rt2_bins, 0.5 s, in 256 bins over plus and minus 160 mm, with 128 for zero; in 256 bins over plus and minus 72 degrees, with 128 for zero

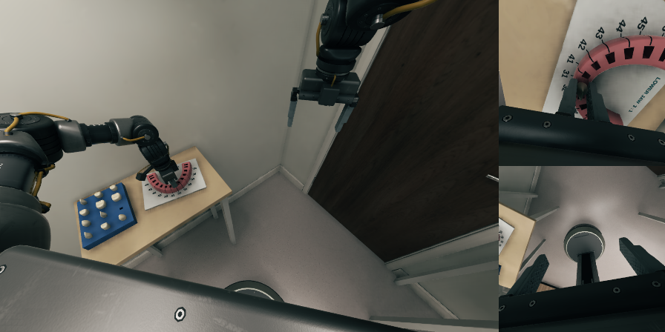R 520 -85 422, 0 0 -100, 0 -100 0, 110. L 493 417 58, 0 0 -100, 70 71 0, 16. Base. Camera 126 14 700, 63 11 -77, 18 -98 0

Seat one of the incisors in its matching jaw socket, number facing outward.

0 128 128 128 128 128 128 0 128 128 128 128 128 128 195 128 128 128
